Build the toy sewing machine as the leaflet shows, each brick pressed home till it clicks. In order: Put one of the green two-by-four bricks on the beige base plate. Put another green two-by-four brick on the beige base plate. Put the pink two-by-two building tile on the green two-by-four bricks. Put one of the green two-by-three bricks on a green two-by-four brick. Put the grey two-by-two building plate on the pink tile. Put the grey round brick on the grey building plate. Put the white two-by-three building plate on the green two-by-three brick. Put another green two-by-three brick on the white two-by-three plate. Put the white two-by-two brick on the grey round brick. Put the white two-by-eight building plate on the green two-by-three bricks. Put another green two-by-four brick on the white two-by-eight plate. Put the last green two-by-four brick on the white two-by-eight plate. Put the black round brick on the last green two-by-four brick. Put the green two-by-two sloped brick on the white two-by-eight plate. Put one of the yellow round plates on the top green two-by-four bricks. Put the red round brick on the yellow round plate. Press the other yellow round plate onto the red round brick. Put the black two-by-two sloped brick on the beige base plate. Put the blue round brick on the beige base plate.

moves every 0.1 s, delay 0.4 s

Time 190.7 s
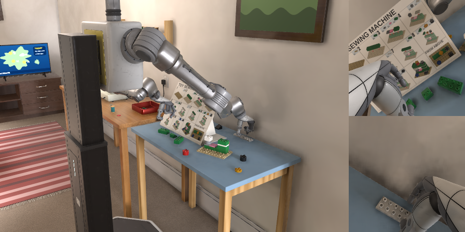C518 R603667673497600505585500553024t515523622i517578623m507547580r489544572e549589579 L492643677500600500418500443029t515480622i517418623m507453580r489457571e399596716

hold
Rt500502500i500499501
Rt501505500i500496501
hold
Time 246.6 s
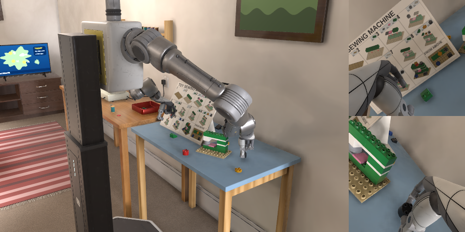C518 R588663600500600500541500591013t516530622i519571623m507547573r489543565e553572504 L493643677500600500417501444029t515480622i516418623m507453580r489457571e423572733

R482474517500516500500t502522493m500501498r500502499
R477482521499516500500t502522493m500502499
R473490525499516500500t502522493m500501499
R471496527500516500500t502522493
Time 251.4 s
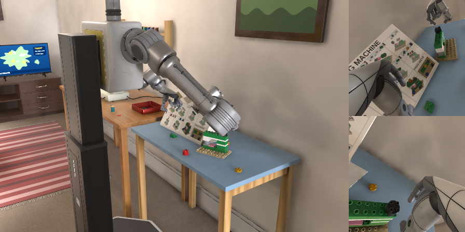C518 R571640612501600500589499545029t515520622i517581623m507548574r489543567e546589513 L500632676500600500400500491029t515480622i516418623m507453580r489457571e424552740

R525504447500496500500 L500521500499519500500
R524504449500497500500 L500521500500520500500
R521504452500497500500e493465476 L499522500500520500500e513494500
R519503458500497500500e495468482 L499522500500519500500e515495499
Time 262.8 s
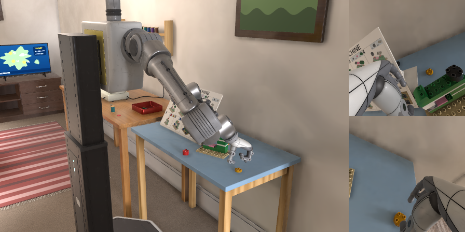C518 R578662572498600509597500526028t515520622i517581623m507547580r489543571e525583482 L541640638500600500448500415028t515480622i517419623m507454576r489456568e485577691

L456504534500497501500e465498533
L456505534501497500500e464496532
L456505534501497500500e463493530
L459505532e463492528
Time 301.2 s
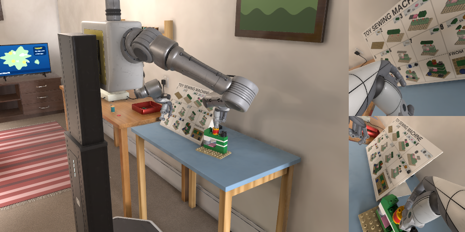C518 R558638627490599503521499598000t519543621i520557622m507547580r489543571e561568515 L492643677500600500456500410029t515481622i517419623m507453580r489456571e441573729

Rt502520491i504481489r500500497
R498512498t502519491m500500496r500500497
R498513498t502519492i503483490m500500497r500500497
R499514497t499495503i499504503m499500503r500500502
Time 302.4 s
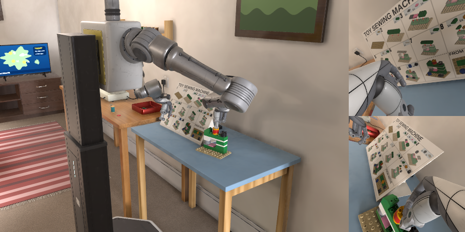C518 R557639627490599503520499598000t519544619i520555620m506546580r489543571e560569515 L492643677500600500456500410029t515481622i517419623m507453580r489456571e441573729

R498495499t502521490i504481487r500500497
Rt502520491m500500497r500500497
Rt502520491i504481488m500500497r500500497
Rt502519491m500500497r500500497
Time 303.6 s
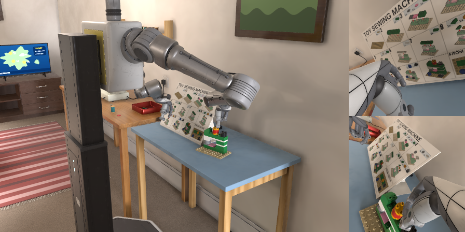C518 R559637624491600502518500598000t518542620i520557621m507547575r489543566e561565513 L492643677500600500456500410029t515481622i517419623m507453580r489456571e441573729

R519501464500484497500
R515502470500488497500e507460503
R512503476500490498500i500499500e506471506
R508505484499492499500t500501500e505482507
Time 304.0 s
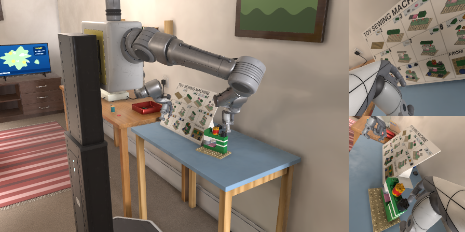C518 R567636608496600500496500600029t515519622i517583624m507547579r489543571e563550506 L492643677500600500456500410029t515481622i517419623m507453580r489456571e441573729

R504505490499494499500
R501504496
hold
hold
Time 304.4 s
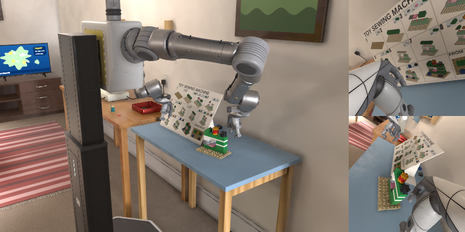C518 R574637597499600501479499598030t514519622i517582624m507547580r489543571e565534505 L492643677500600500456500410029t515481622i517419623m507453580r489456571e441573729

hold
hold
hold
R498501500
hold
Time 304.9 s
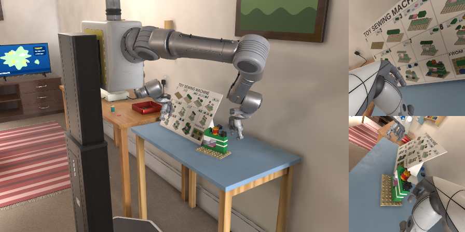C518 R575638595500600500476500597029t515520622i517582624m507547580r489543571e566533506 L492643677500600500456500410029t515481622i517419623m507453580r489456571e441572729

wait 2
B501499502
B506495512
B513488527
B522482544
B529476557
B534473567
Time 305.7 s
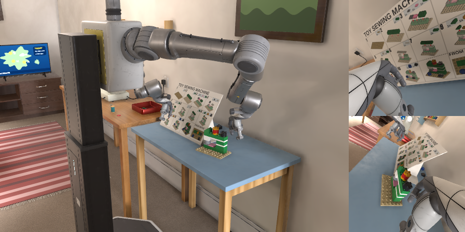C518 R575639595500600500475500597029t515520622i517582624m507547580r489543571e566533506 L492643677500600500457500410029t515481622i517419623m507453580r489456571e441572729

B537470573
B538470574
B536471571
R497500500 B532475565
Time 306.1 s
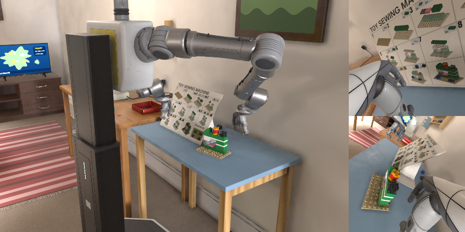C518 R585639614500600500463500593029t515520622i517582624m507547580r489543571e584533522 L492643684500600500469500405029t515481622i517419623m507453580r489456571e435572728

B526479554
B519484539
B511490523
hold
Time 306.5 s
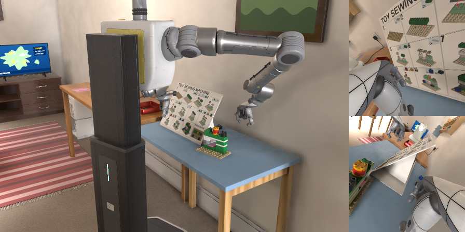C518 R596639644500600500445500583029t515520622i517582624m507547580r489543571e614533554 L490643694500600500489500401029t515481622i517419623m507453580r489456571e425572726

hold
hold
hold
hold
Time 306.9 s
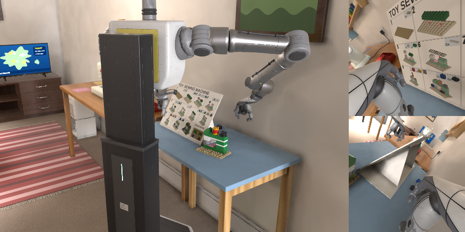C518 R598639660500600500437500577029t515520622i517582624m507547580r489543571e627533575 L488643699500600500499500400029t515481622i517419623m507453580r489456571e419572723

hold
hold
hold
R495502506
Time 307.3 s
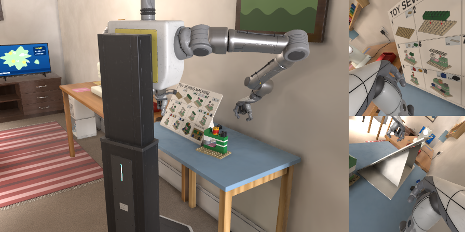C518 R598639659500600500437500577029t515520622i517582624m507547580r489543571e627533575 L488643698500600500499500400029t515481622i517419623m507453580r489456571e419572723

R491506515
R486510527
R482513535
R478515543
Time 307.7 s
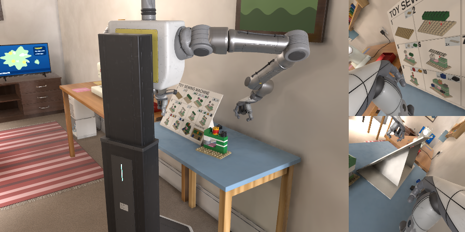C518 R598639659500600500437500577029t515520622i517582624m507547580r489543571e627533575 L488643698500600500499500400029t515481622i517419623m507453580r489456571e419572723

R476517546
R475518548501502499500
R475518548501505499500
R476517548501506500500
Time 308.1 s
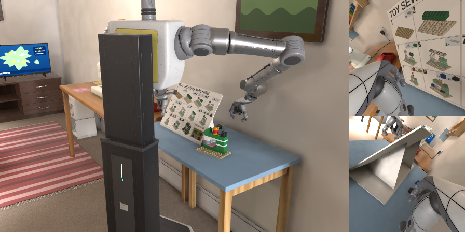C518 R592643671500600499437500577029t515520622i517582624m507547580r489543571e627539584 L488643698500600500499500400029t515481622i517419623m507453580r489456571e419572723

R477517546501507500500
R479516542501507499500
R482515536501506499500
R486512529501505499500
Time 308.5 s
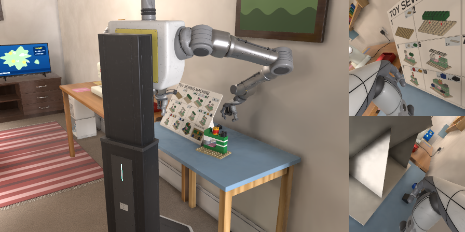C518 R583650691500600499440501580029t515520622i517582624m507547580r489543571e622552600 L488643698500600500499500400029t515481622i517419623m507453580r489456571e419572723

R489510522501504499500
R493510513
R497510505501501500500
R500507500501501500500
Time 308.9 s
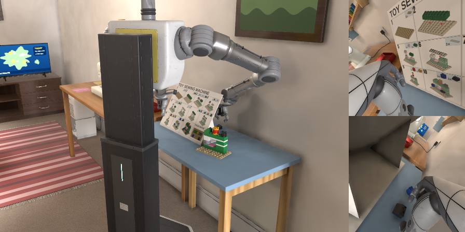C518 R575656707500600499447501585029t515520622i517582624m507547580r489543571e614564613 L488643698500600500499500400029t515481622i517419623m507453580r489456571e419572723

R499503499
hold
hold
R500507499t500502500i500496500
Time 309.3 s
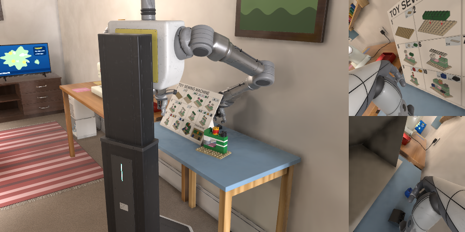C518 R572660712500600499449501586029t515520622i517582624m507547580r489543571e609569617 L488643698500600500499500400029t515481622i517419623m507453580r489456571e419572723

R500513498t500504500i500495500
R499518498i500495500
R499517498i501495500
R500514499t501503500i501495500e495504505
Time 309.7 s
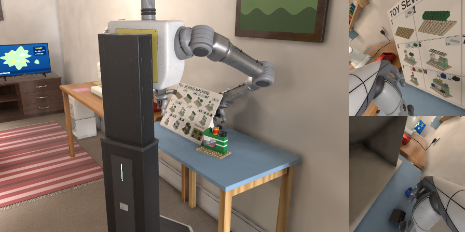C518 R572661712500600500450500586029t515520622i517582624m507547580r489543571e608570617 L488643698500600500499500400029t515481622i517419623m507453580r489456571e419572723

R499510499501500500500t501504500i501495500e497501504
Rt501505500i501495500
Rt501505500i500495500
Rt500504499i500496499
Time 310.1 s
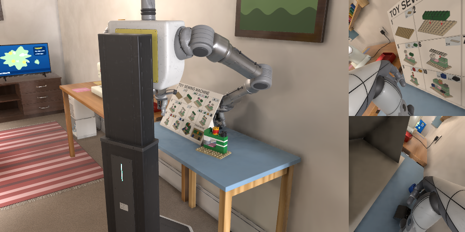C518 R572667712500600500450500586022t515523623i517575624m507547580r489543571e606573618 L488643698500600500499500400029t515481622i517419623m507453580r489456571e419572723

Rt501512496i502488494m500500497r500501498
Rt502521493i504480490r500500497
Rt502523492i504478489m500500496r500500497
Rt502523493m500500497r500500497
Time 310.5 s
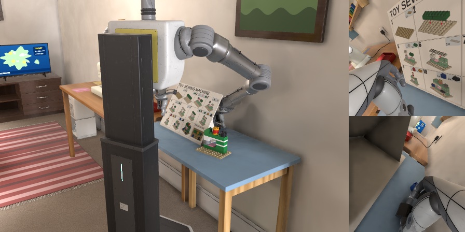C518 R572669712500600501450499586016t516527623i518571624m507547580r489543571e605574618 L488643698500600500499500400029t515481622i517419623m507453580r489456571e419572723

Rt502523493i504478490m500500497r500500497
R500500499t502523493m500500497r500500497
Rt502523493m500500497r500500497
R500500499t502522493i498478489m500500497r500501497
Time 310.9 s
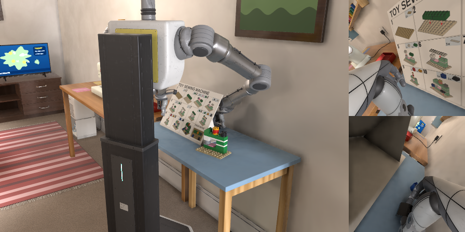C518 R572669712500600501450499586014t516528622i518570623m507547577r489543568e605574618 L488643698500600500499500400029t515481622i517419623m507453580r489456571e419572723

Rt502522492m500500497r500501497
Rt503522492m500500497r500501497
hold
R500496499i494478488m500501498r500501498
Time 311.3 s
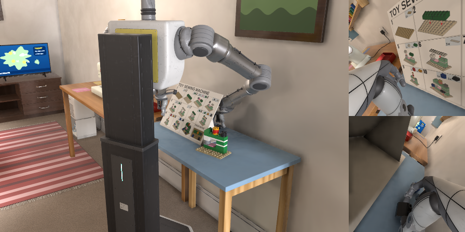C518 R572669712500600501450499586013t516529622i527569624m507547573r489544564e606574618 L488643698500600500499500400029t515481622i517419623m507453580r489456571e419572723

R500488499
R500475499
R499463499
R500453496t506523492m500501499r500501500
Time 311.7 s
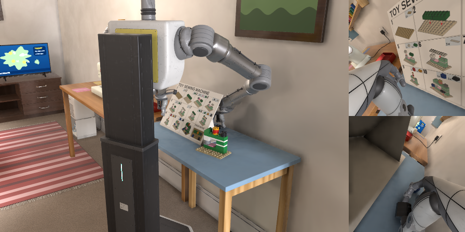C518 R572669712500600501450500586013t516529622i528569623m507547570r489545561e606574618 L488643698500600500499500400029t515481622i517419623m507453580r489456571e419572723

R501447493t506523492
R503447488t507523492
R505453480t507523492i495477487
R509463470t508523492
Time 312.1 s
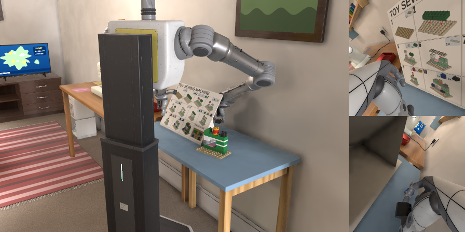C518 R573657712500600501450499587013t516529622i528569623m507548569r489546560e609569616 L488643698500600500499500400029t515481622i517419623m507453580r489456571e419572723

R512476461t508523492e518474467
R514490453t508523492i501479489e516478461
R515503448t509523492i503479490
R516513445t509524492
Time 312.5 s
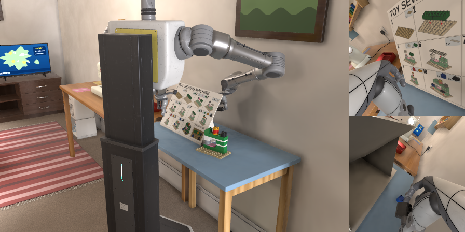C518 R575637706500600501450499586014t516529622i523570623m507549568r489547560e617558609 L488643698500600500499500400029t515481622i517419623m507453580r489456571e419572723

R516519445t509523492
R516522447t509523492
R516524448t509523492i501478488
R516524448t509523493
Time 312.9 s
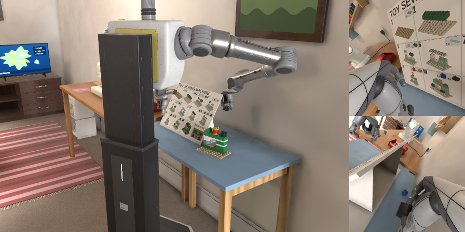C518 R581633687500600501450499586014t516529622i519570623m507549568r489547560e624550593 L488643698500600500499500400029t515481622i517419623m507453580r489456571e419572723

R515524448t509523493i499477488
R515525449t509523492i493477487
R515526450t510523492
R514527453t511524492i504480491
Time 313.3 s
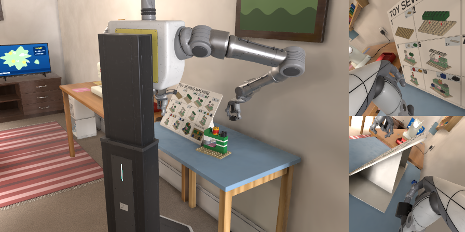C518 R588642666500600501450499586014t516529622i527569623m507549568r489547560e625549574 L488643698500600500499500400029t515481622i517419623m507453580r489456571e419572723

R512527458t510524491
R510527466t511523491i503479490
R506526475t510523492
R503522485t510523492
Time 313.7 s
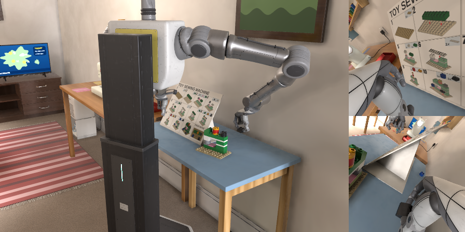C518 R594652645500600501450499586014t516529622i519570623m507549568r489547560e624547560 L488643698500600500499500400029t515481622i517419623m507453580r489456571e419572723

R501517493t510523492
R500511498t510523492
Rt510523492
Rt510523492
